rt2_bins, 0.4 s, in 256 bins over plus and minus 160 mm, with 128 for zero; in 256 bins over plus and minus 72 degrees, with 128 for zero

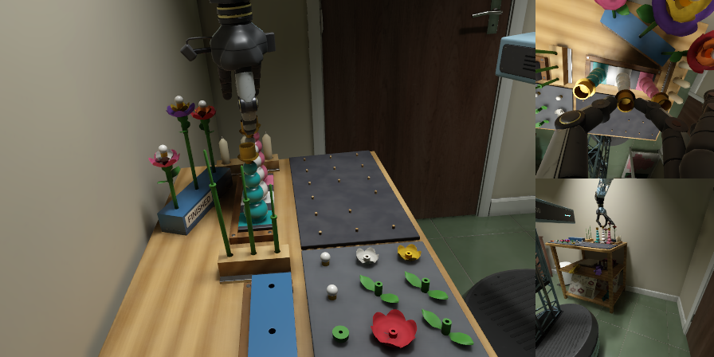R 228 775 1006, 5 -1 -100, 98 -17 5, 26, tips 0 -24 176, 30 125 157, 0 25 179, -30 124 157. Base. Camera -502 951 1252, 86 -24 -46, -31 -94 -10

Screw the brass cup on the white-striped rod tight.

0 128 128 127 128 128 92 238 128 136 126 128 118 136 128 118 125 128 120 134 128 128 128
